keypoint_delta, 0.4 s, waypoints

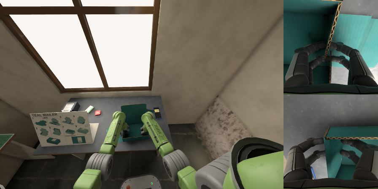R 64 842 361, 7 100 1, -99 8 -11, 37, tips 18 -22 131, 18 32 130, -18 32 131, -18 -15 131. L -165 858 374, 1 100 -1, -99 0 -15, 0, tips 20 -2 134, 18 -16 140, -18 -7 129, -18 8 129. Base. Camera 868, 0 70 71, 100 0 0

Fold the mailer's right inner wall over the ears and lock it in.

R505508502491502497500499498t500503500i500499501m500500500r500508500 L501511495497499498497500498t500493496i500507501m500507497r500493497 B500500500
